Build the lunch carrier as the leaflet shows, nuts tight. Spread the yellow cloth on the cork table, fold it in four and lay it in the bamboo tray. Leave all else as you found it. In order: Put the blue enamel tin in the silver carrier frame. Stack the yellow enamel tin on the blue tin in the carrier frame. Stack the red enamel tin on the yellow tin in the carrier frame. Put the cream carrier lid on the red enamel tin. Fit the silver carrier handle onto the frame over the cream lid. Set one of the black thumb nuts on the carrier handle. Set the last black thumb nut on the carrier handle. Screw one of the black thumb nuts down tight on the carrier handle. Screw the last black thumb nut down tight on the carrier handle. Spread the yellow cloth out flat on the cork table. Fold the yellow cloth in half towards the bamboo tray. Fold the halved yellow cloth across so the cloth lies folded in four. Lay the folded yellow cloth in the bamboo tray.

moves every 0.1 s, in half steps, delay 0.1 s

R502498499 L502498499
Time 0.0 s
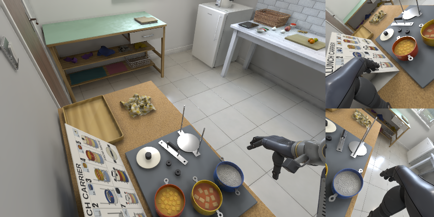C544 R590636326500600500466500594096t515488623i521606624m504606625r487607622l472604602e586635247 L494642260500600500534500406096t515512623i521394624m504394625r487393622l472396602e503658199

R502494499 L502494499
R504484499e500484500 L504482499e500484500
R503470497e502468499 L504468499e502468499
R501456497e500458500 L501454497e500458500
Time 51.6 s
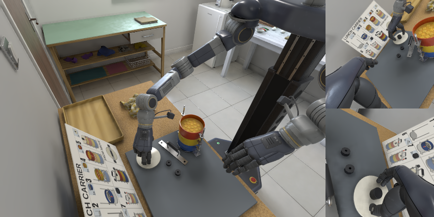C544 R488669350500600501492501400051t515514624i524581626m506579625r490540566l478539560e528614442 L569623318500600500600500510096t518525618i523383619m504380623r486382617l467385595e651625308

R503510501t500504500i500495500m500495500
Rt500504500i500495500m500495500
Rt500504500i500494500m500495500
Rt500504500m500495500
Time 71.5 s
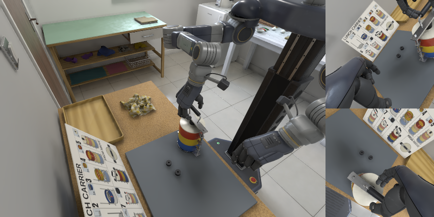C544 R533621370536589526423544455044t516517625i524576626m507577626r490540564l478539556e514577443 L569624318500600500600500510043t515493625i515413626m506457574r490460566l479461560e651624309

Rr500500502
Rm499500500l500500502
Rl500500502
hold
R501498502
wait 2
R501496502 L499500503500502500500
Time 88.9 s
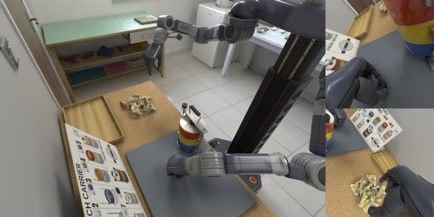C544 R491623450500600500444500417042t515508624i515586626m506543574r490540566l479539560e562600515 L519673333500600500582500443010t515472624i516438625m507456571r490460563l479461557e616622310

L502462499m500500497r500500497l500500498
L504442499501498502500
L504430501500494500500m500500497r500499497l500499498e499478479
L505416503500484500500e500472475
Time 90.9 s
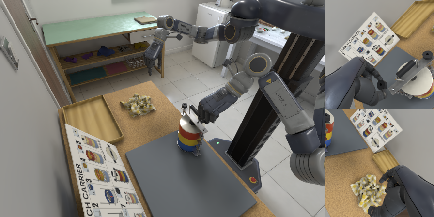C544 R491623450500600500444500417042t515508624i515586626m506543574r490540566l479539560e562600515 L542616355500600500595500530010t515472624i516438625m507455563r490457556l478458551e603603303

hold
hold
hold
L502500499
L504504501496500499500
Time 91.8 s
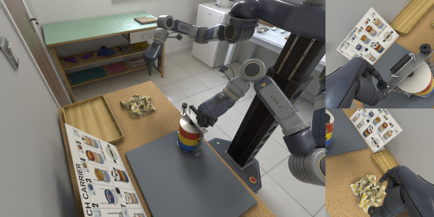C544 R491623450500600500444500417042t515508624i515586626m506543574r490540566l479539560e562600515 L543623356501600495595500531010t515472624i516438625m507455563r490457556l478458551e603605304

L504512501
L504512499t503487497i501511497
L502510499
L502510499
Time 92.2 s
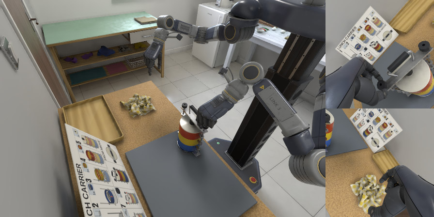C544 R491623450500600500444500417042t515508624i515586626m506543574r490540566l479539560e562600515 L543625356501600495595500531010t516471624i515438625m507455563r490457556l478458551e604606304

L502510499
L504508499
hold
hold
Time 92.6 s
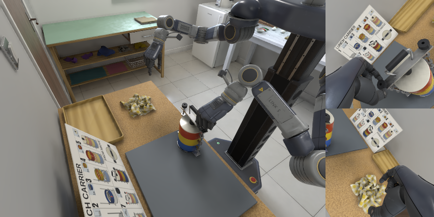C544 R491623450500600500444500417042t515508624i515586626m506543574r490540566l479539560e562600515 L543627356501600495595500531010t516471624i515437625m507455563r490457556l478458551e605607304

hold
R515496476500498500500
R528496452500494500500
R537496435500492500500 Lt501489497i502513496
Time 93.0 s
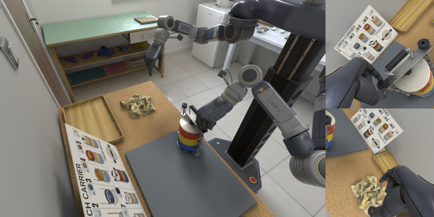C544 R493623446500600500445500417042t515508624i515586626m506543574r490540566l479539560e562601514 L543628356501600495595500531010t516471624i515437626m507455563r490457556l478458551e605607304

R543494426500490500500e473496490
R547494419500488500500e466492488
R549494414500488500500e458494481
R550494411500488500500e451496474
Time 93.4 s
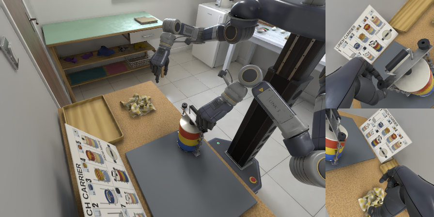C544 R502622430500600500451500413042t515508624i515586626m506543574r490540566l479539560e556600512 L543628356501600495595500531010t516471624i515437625m507455563r490457556l478458551e605607304

R550494411500488500500e446494470
R550492411498488501500e441492463
R550492411498488501500e438492455
R550494411500488500500e433488446
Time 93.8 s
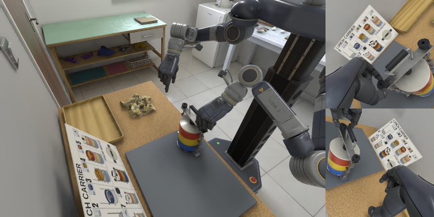C544 R511621413500600500459500409042t515508624i515586626m506543574r490540566l479539560e545599505 L543628356501600495595500531010t516471624i515437625m507455563r490457556l478458551e605608304

R549494414500488500500e435488438
R547494421500490500500e441488438
R540496432498490501500e452488440
R533496447498492501500
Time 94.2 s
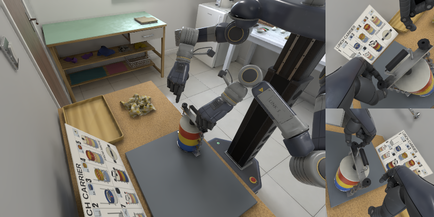C544 R523620393500600501468501405042t515508624i515586626m506543574r490540566l479539560e531596492 L543628356501600495595500531010t516471624i515437625m507455563r490457556l478458551e605607304

R523496461500494500500
R514496478
R506498494
hold
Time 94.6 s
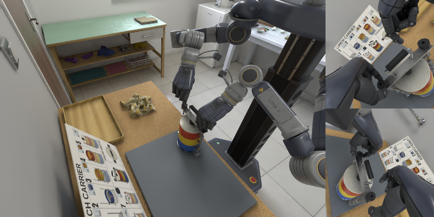C544 R526620386500600501471501404042t515508624i515586626m506543574r490540566l479539560e525594484 L543628356501600495595500531010t516471624i515437625m507455563r490457556l478458551e605607304

hold
Lt500489497
R502500499t500504500i500496500
R502508499t500505500
R503516501i500496500
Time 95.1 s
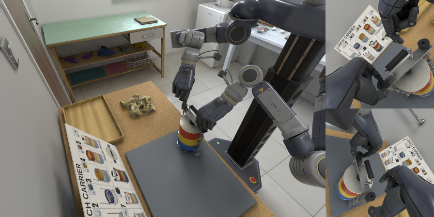C544 R526620386500600501471500404042t515508624i515586626m506543574r490540566l479539560e525594484 L543628356501600495595500531010t516471624i515437625m507455563r490457556l478458551e605608304

R503520501t500504500i500495500
R504518501t500503500i500495500
R502516499t500503500i500495500
R502516499t500503500i500495500
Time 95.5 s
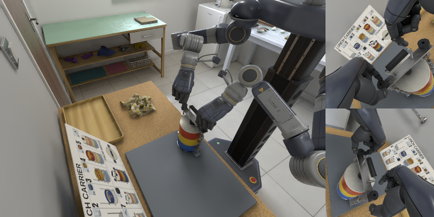C544 R526624386500600501471500404033t515513624i515579626m506543574r490540566l479539560e526597485 L543628356501600495595500531010t516471624i515437625m507455563r490457556l478458551e605608304

R503516501t500504500i500495500
R503514501t500504500i500495500
Rt500504500i500495500
R502502499t500504500i500494500
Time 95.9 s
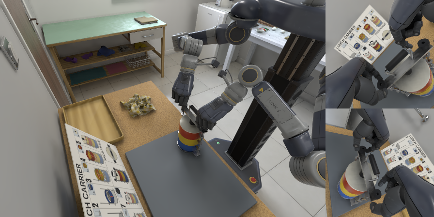C544 R526628386500600501471501404026t515517624i515574626m506543574r490540566l479539560e528599485 L543628356501600495595500531010t516471624i515437625m507455563r490457556l478458551e605608304

Rt500504500i500494500
Rt500504500i500494500
Rt500504500i500494500
Rt500505500i500494500
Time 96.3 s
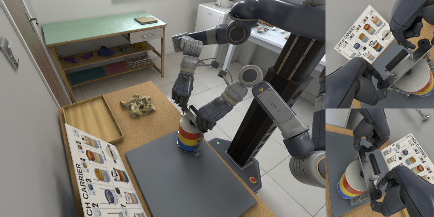C544 R526628386500600501471500404018t515522624i515567626m506543574r490540566l479539560e528599485 L543628356501600495595500531010t516471624i515437625m507455563r490457556l478458551e605608304

Rt500505500i500494500 Lt499489497
Rt499502500i500494500
Rt500499500i501494500
Rt500505499i501495498
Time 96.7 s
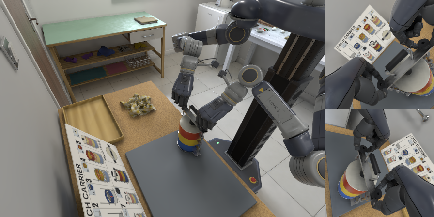C544 R526628386500600501471501404012t515525625i516561626m506543574r490540566l479539560e528599485 L543628356501600495595500531010t516471624i515437625m507455563r490457556l478458551e605608304

Rt501510498i502492497m500500498r500500498l500500498
Rt501511498i501492497m500500497r500500497
Rt500508498i500495498l500500497
Ri500494498m500500497r500500497
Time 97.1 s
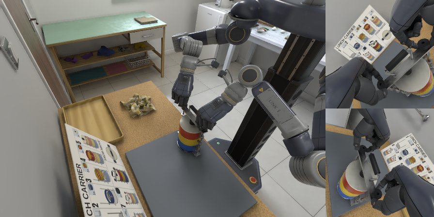C544 R526628386500600501471501404011t516526625i516560626m506544573r490540565l479539558e528599485 L543628356501600495595500531010t516471624i515437625m507455563r490457556l478458551e605608304

Rm500500497r500500497l500500498
Rm500500497r500500497l500500498
Lt501490497i502510497m500500501r500500501l500500501
Rm500500497r500501498l500501498 Lt500502500i500498500m500500502
Lt500505500i500495500m500500503r500501502l500501502
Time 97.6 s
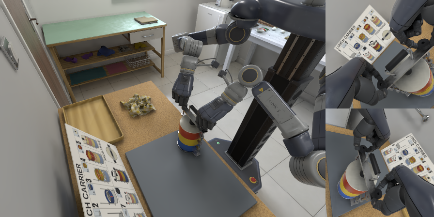C544 R526628386500600501471500404011t515526624i516560626m506544569r490540561l479540555e528599485 L543628356501600495595500531010t516471624i515437625m507455563r490457556l478458551e605608304

Lr500501502l501501502
Lm500500502r500501502l501501502
Lm500500502r500500502
Ll500500502
Lt500495499i500505499m500500502r500500501
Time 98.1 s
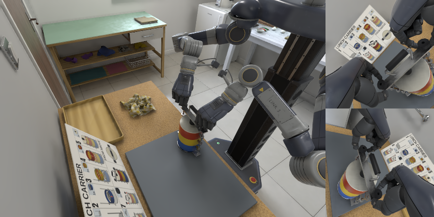C544 R526628386500600501471500404011t515526624i516560626m506544567r490541559l479541554e528599485 L543627356501600495595500531017t515475624i515432625m507455567r490458559l479460554e605607304

Lt501488498i501512498r500500501
Lt501483497i502517497
Lt498485497i503516496r500500501
Lm500500501
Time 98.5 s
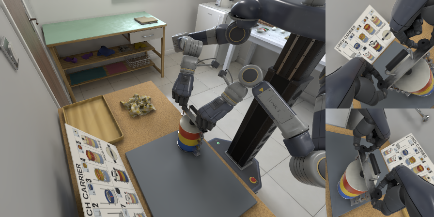C544 R526628386500600501471500404011t515526624i516560626m506544567r490541559l479541554e528599485 L543627356501600495595500531010t516470624i515437626m507455568r490458560l478459555e605607304

Lt497485496i503515495
Lt498484496i503516495l501500501
Li504516495
Lt499483496
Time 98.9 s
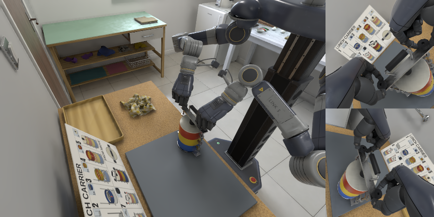C544 R526628386500600500471500404011t515526624i516560626m506544567r490541559l479541554e528599485 L543627356501600495595500531008t511470624i518438626m507455569r490458561l479460556e605607304

Lt500482497i502516495
Lt501482497i500516495
Li500516495
Lt497498500i504502500r500500501
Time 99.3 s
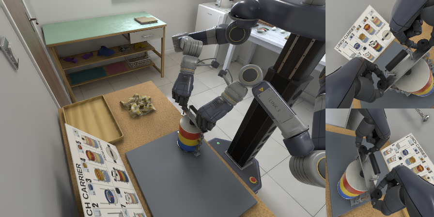C544 R526628386500600500471500404011t515526624i515560626m506544567r490541559l479541554e528599485 L543627356501600495595500531003t504466624i525441626m507455569r490458561l479460556e605607304

Lt496501500i504499500
Lt496503500i504497500
Lt499504500i501496500
Lt505507500i496493500
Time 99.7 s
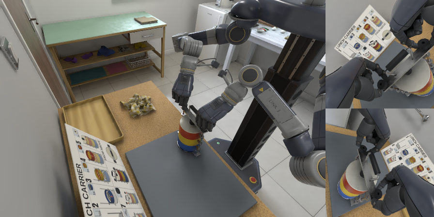C544 R526628386500600501471500404011t515526624i516560626m506544567r490541559l479541554e528599485 L543627356501600495595500531004t500467624i530440625m507455569r490458562l479460556e605607304

Lt511507500i489493500
Lt514506500i486494500
Lt511501499i490500499
Lt506493498i496508498
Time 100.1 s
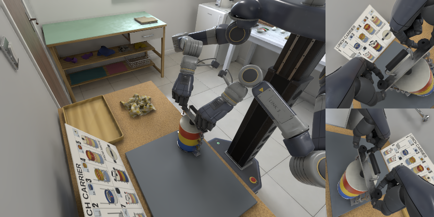C544 R526628386500600501471500404011t515526624i516560626m506544567r490541559l479541554e528599485 L543627356501600495595500531015t510474625i520433626m507455569r490458562l479460556e605607304

Lt502485497i500515497
Lt502484497i502516497
Lt498486497i502515496
Lt497486496i503515495
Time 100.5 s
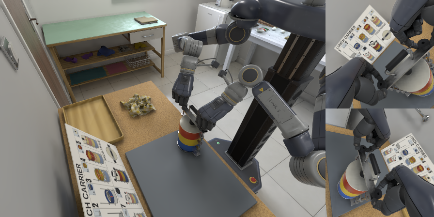C544 R526628386500600501471500404011t515526624i516560626m506544567r490541559l479541554e528599485 L543627356501600495595500531009t515470624i515437625m507455569r490458562l479460556e605607304

Lt497485496i504515495
Lt497484496
Lt498483496i504516495
Lt499482496
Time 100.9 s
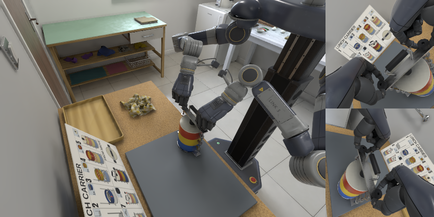C544 R526628386500600500471500404011t515526624i516560626m506544567r490541559l479541554e528599485 L543627356501600495595500531008t510469624i520438625m507455569r490458562l479460556e605607304

Lt501482497i502516495
Li500516495
Lt504483497
Lt496499500i503500500
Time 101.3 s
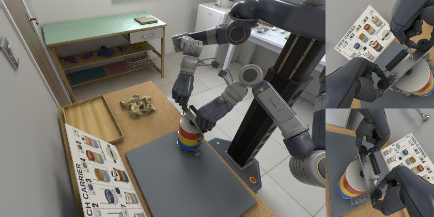C544 R526628386500600500471500404011t515526624i516560626m506544567r490541559l479541554e528599485 L543627356501600495595500531003t505466624i526442625m507455569r490458562l479460556e605607304

Lt495502500i504497500
Lt497503500i503496500
Lt502506500i498494500
Lt509508500i491493500
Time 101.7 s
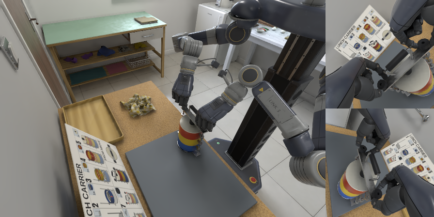C544 R526628386500600501471500404011t515526624i516560626m506544567r490541559l479541554e528599485 L543627356501600495595500531004t500467624i530440625m507455569r490458562l479460556e605607304

Lt514507500i487493500
Lt512503500i488497500
Lt508496499i494504499
Lt504488498i499512498
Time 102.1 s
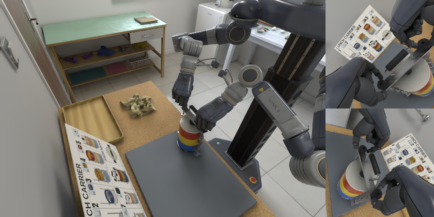C544 R526628386500600501471500404011t515526624i516560626m506544567r490541559l479541554e528599485 L543627356501600495595500531015t513474625i518433625m507455569r490458562l479460556e605607304

Lt502483496i501517496
Lt498485496i502516496
hold
Lt498485496i504515495
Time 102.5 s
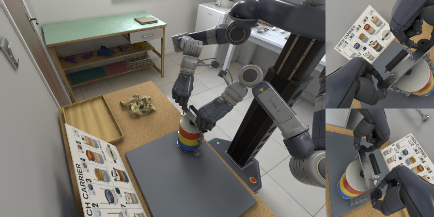C544 R526628386500600501471500404011t515526624i516560626m506544567r490541559l479541554e528599485 L543627356501600495595500531009t514470624i516437625m507455569r490458562l479460556e605607304

Lt498484496i504515495
Lt498483496i504516495
Lt499482496i503516495
Rt501506499r499501499 Lt500482496i502516495
